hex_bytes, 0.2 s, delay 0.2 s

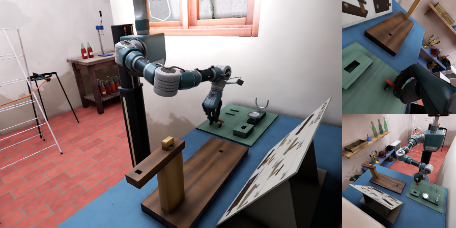R 185 471 924, 11 99 13, -64 17 -75, 5, tips 15 35 124, 24 56 125, 6 55 125, -10 40 61, -21 39 55. Camera 525, -3 42 91, 100 7 0

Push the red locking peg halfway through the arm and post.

9A79637378037F97E5FFF80080080080080080080080080080180B7E97F18127E7
